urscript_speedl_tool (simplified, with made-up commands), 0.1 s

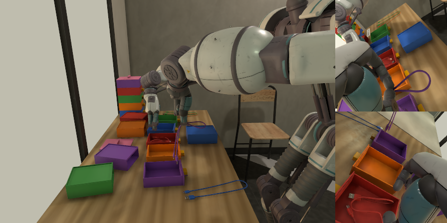R -73 414 1028, 2 100 0, -4 0 -100, 29, tips 24 24 133, 25 92 135, 9 54 93. L 46 286 742, 0 100 0, 7 0 -100, 0, tips 24 -45 134, 28 -65 136, 9 -55 81. Base. Camera 509, -1 31 95, 100 3 0

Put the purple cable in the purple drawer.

right: speedl(in_tool([0.000, 0.000, 0.000, 0.00, 0.00, 0.00]), a=5)
right: rq_move(193)
right: set_thumb([0.000, 0.000, 0.000])
right: set_index([0.000, 0.000, 0.000])
right: set_middle([0.000, 0.000, 0.000])
left: speedl(in_tool([0.025, -0.001, 0.050, 0.00, 0.00, 0.00]), a=5)
left: rq_move(255)
left: set_thumb([0.000, 0.000, 0.000])
left: set_index([0.000, 0.000, 0.000])
left: set_middle([0.000, 0.000, 0.000])
set_base([0.000, 0.000, 0.00])
